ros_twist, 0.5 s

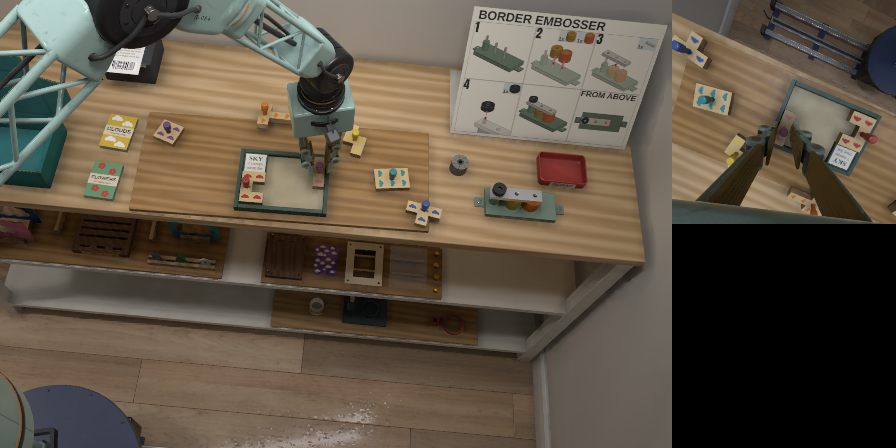R 473 -767 76, 0 -2 -100, -5 100 -2, 27. Base. Camera -320 -619 1375, 44 -11 -89, -14 -99 5

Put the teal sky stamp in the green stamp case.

twist: {linear: {x: -0.017, y: -0.096, z: 0.066}, angular: {x: 0.01, y: 0.00, z: 0.51}}
gripper: {position: 0.040}
cmd_vel: {linear: {x: 0.000, y: 0.000}, angular: {z: 0.000}}
